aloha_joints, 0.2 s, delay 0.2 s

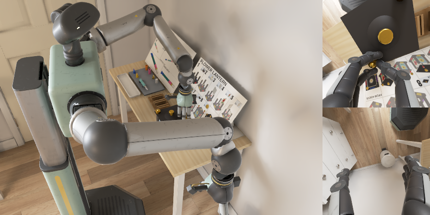R joints -5 127 -3 105 -70 33 22, 413 -531 354, 0 0 -100, 0 100 0, 126, tips 0 -75 145, 23 74 147, 0 74 147, -23 74 147. L joints 105 19 -121 101 -61 10 62, 511 88 152, 0 -2 -100, 31 95 -2, 15, tips 0 8 142, 23 5 141, 0 -24 147, -23 -2 143. Torso joints 759. Base. Camera 135 -968 1209, 18 72 -67, 97 -24 0
[1.840, 0.339, -2.116, 1.760, -1.064, 0.171, 1.076, 0.12, 0.000, 0.008, 0.142, 0.023, 0.005, 0.141, 0.000, -0.024, 0.147, -0.023, -0.002, 0.143, -0.089, 2.216, -0.059, 1.834, -1.220, 0.574, 0.379, 1.00, 0.000, -0.075, 0.145, 0.023, 0.074, 0.147, 0.000, 0.074, 0.147, -0.023, 0.074, 0.147, 0.759, 0.000, 0.000, 0.000]

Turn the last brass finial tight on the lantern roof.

[1.896, 0.296, -2.208, 1.746, -0.984, 0.229, 0.262, 0.00, 0.000, -0.010, 0.132, 0.023, 0.006, 0.141, 0.000, -0.004, 0.141, -0.023, 0.003, 0.141, -0.090, 2.216, -0.058, 1.835, -1.220, 0.574, 0.380, 1.00, 0.000, -0.075, 0.145, 0.023, 0.074, 0.147, 0.000, 0.074, 0.147, -0.023, 0.074, 0.147, 0.759, 0.000, 0.000, 0.000]
